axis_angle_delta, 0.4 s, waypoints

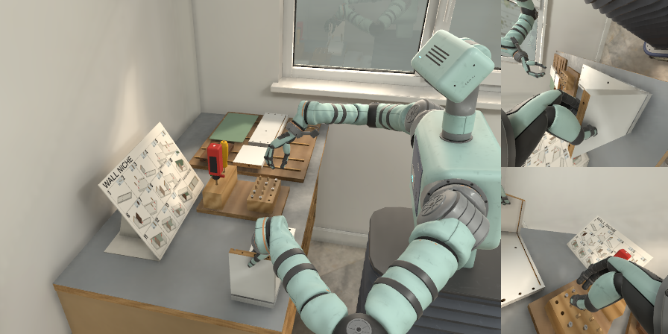R 483 -222 192, 0 26 -97, 91 40 11, 19, tips 13 23 105, 20 55 105, 5 56 105. L 467 186 153, 49 6 -87, 8 99 11, 11, tips 13 -27 104, 19 -51 105, 5 -50 104. Base. Camera 268 936 912, 22 -82 -52, -97 -25 -2

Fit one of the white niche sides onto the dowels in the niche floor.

right position: 0.1 0.0 0.0; gripper: 2.0; thumb: 0.0 0.0 0.0
left position: -0.1 0.0 -1.8; rotation: 0.39 0.88 -0.28 0.4; gripper: 0.0; thumb: 0.7 -4.3 -2.8; index: -0.3 2.1 -1.1; middle: -0.1 2.0 -1.1
base: 0.0 0.0 0.0
